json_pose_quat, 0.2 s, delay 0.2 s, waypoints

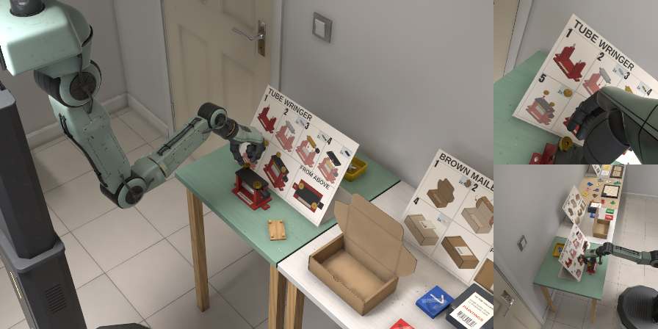R 625 64 128, 0 0 -100, 99 -15 0, 20, tips 13 35 147, 32 76 150, 8 72 148, -14 51 68. Base. Camera -309 -1191 1479, 45 60 -66, 80 -60 0
{"arm": {"position": [0.625, 0.064, 0.128], "rotation": [0.002, 0.759, 0.651, 0.001], "gripper": 0.020, "thumb": [0.013, 0.035, 0.147], "index": [0.032, 0.076, 0.150], "middle": [0.008, 0.072, 0.148], "ring": [-0.014, 0.051, 0.068]}, "base": [0.000, 0.000, 0.000]}

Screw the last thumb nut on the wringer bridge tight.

{"arm": {"position": [0.589, 0.066, 0.188], "rotation": [0.001, 0.709, 0.705, 0.001], "gripper": 0.052, "thumb": [0.019, 0.019, 0.148], "index": [0.031, 0.093, 0.149], "middle": [0.009, 0.093, 0.149], "ring": [-0.014, 0.048, 0.079]}, "base": [0.000, 0.000, -0.001]}
